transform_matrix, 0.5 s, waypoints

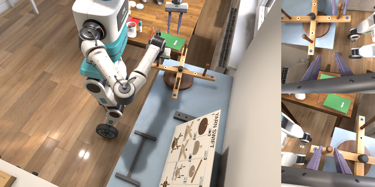R 356 -44 956, 0 46 -89, 100 0 0, 39. L 411 174 1014, 5 -36 -93, -99 -12 -1, 48. Base. Camera 437 -902 1810, -12 57 -81, 98 22 1
right matrix: -0.004 1.000 0.001 0.356 0.886 0.003 0.463 -0.044 0.463 0.002 -0.886 0.956; gripper: 0.039
left matrix: 0.109 -0.993 0.048 0.411 -0.926 -0.119 -0.358 0.174 0.361 -0.005 -0.933 1.014; gripper: 0.048
base: 0.000 0.000 0.000

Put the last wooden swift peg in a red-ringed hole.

right matrix: 0.369 0.898 0.239 0.380 0.757 -0.440 0.483 -0.139 0.539 0.003 -0.843 1.104
left matrix: 0.109 -0.993 0.048 0.410 -0.926 -0.119 -0.358 0.174 0.361 -0.005 -0.933 1.015
